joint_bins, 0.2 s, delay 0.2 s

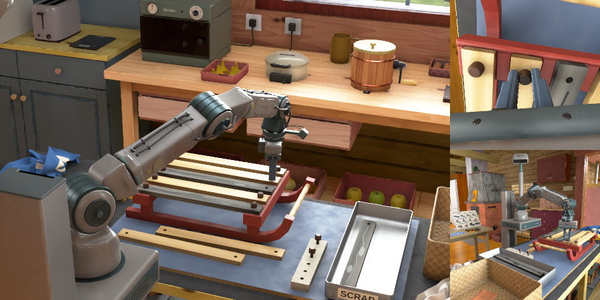R joints 31 67 28 47 -27 71 -115, 712 -249 138, 0 0 -100, -97 -26 0, 16. Torso joints 595. Base. Camera -1158 -787 1117, 85 32 -42, 35 -94 1

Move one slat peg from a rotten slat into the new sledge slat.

128 128 128 128 128 128 128 1 128 128 128 128
